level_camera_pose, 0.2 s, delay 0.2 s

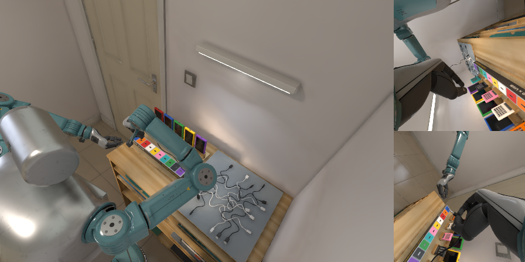R -190 655 599, 19 96 23, -77 0 63, 0, tips 19 36 106, 19 53 108, 7 46 62. L -331 841 719, 75 39 54, -58 0 81, 0, tips 15 -38 124, 16 -56 125, 6 -44 74. Base. Camera 1843, 6 71 70, 100 -9 0
R453664400519596523423500563000t500500500i500500500m500500500 L417710430575539554442500581000t500500500i500500500m500500500 B500500500

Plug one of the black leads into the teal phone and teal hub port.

R451660401519596523423500563000t500510495i503489492
